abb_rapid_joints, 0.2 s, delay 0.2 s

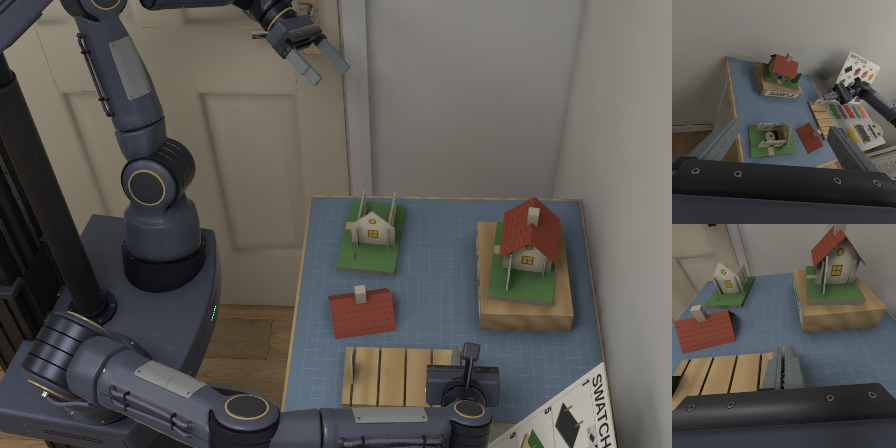R joints 14 77 44 40 0 76 85, 644 -10 885, -13 88 -46, 99 14 0, 2. L joints 2 -16 -52 106 40 70 106, 333 432 1094, 76 -43 -48, -22 -87 43, 110. Torso joints 456. Base. Camera 697 -864 2136, -19 65 -74, 97 22 -6
T_ROB_R: MoveAbsJ [14.3,77.5,43.9,40.0,-0.3,76.1,84.6], vmax, fine, tool0;
T_ROB_R: g_MoveTo 2.0;
T_ROB_L: MoveAbsJ [1.7,-15.8,-52.1,105.5,40.4,70.1,105.9], vmax, fine, tool0;
T_ROB_L: g_MoveTo 110.0;
Set_torso [455.9];
Set_base [0.0,0.0,0.0];

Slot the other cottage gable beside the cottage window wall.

T_ROB_R: MoveAbsJ [13.5,75.5,44.0,40.4,0.3,76.6,86.2], vmax, fine, tool0;
T_ROB_R: g_MoveTo 0.0;
Set_base [0.0,-0.2,0.0];
